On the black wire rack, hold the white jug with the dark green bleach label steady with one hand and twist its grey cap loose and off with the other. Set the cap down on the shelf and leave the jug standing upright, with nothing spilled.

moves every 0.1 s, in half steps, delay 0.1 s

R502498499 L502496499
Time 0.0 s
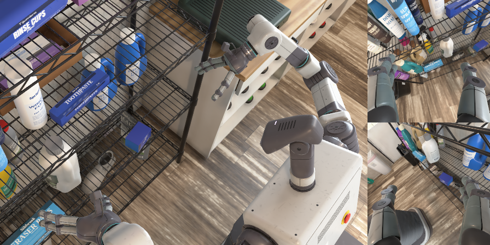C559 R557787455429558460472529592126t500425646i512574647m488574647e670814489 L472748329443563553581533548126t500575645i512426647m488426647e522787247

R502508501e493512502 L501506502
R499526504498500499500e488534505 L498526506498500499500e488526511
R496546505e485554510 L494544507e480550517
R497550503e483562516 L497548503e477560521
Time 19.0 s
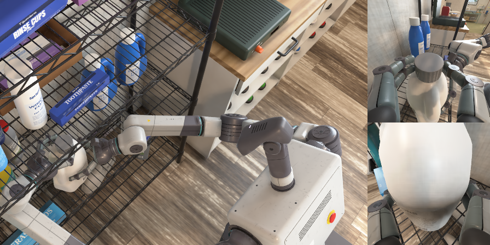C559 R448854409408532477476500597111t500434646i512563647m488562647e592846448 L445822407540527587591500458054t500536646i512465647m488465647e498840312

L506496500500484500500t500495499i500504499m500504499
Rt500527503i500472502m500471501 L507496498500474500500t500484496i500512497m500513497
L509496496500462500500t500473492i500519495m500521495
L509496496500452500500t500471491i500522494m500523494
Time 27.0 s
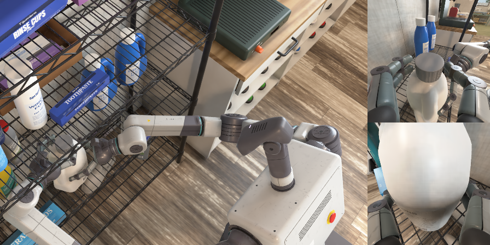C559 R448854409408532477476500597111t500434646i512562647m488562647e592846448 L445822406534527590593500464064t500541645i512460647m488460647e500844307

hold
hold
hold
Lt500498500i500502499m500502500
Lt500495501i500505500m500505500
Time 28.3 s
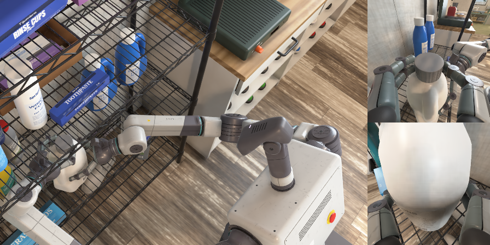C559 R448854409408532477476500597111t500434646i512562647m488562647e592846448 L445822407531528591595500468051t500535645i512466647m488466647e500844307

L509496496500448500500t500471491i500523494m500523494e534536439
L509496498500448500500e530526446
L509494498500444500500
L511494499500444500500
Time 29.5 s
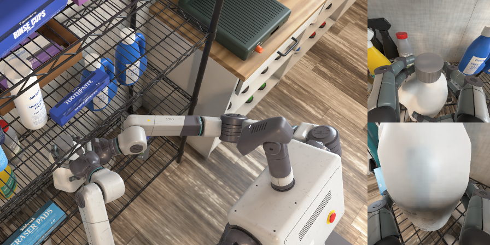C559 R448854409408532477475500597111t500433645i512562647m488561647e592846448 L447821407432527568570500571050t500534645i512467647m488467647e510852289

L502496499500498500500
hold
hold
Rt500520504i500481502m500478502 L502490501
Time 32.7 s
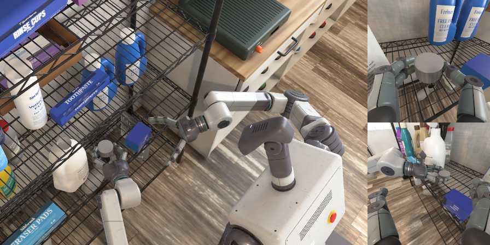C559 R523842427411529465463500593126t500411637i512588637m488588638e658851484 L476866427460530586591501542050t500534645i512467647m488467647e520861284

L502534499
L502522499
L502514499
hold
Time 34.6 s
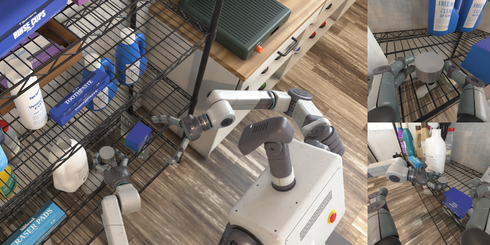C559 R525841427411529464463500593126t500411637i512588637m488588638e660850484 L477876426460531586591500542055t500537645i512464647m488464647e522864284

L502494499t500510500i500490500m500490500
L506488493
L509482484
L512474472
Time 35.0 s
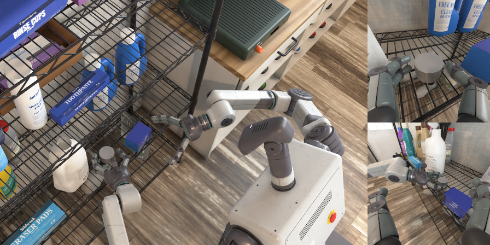C559 R525841427411529464463500593126t500411637i512588637m488588638e660850484 L477875426460531586591500542073t500546645i512455647m488456647e523864283

L515464463
L525456449498500499500
L528450437494498498500
L532448432493494496500
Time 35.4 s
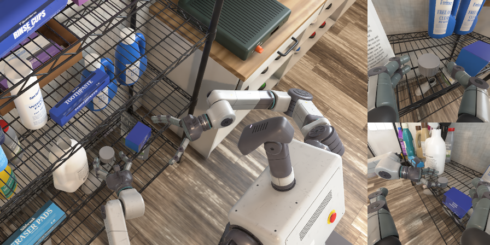C559 R525841427411529464463500593126t500411637i512588637m488588638e660850484 L480869418460532586591500543076t500547645i512454647m488454647e523860275

L531450434493492496500
L527456441493494496500
L523462448493494496500
L519472462494494498500
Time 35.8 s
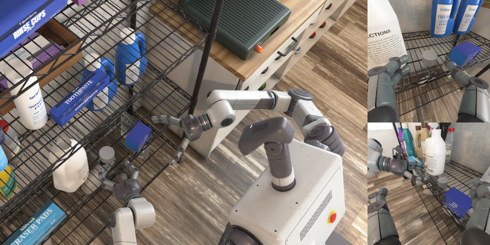C559 R525841427411529464463500593126t500411637i512588637m488588638e660850484 L487859404457537582589500546076t500547645i512454647m488454647e525851263

L514478473496496499500
L506486485
L504494495
hold
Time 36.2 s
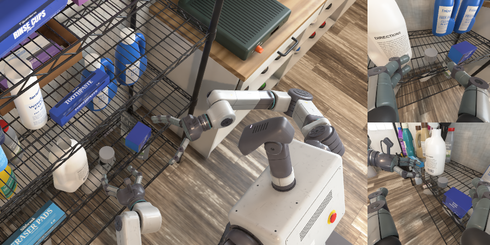C559 R525841427411529464463500593126t500411637i512588637m488588638e660850484 L490855398455540580587500549076t500547645i512454647m488454647e526846259

hold
hold
hold
hold
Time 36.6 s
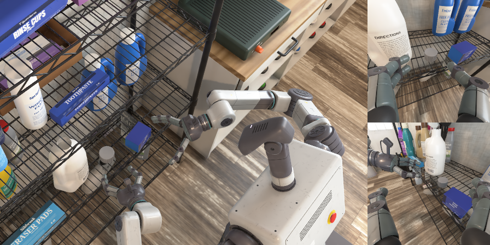C559 R525841427411529464463500593126t500411637i512588637m488588638e660850484 L490855398455540580587500549076t500547645i512454647m488454647e526846259

hold
hold
hold
hold
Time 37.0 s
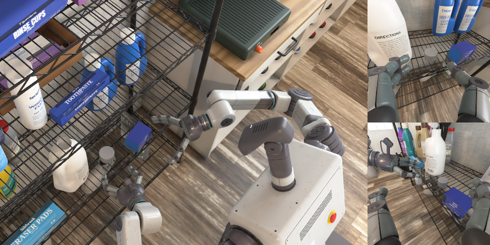C559 R525841427411529464463500593126t500411637i512588637m488588638e660850484 L490855398455540580587500549076t500547645i512454647m488454647e526846259

done
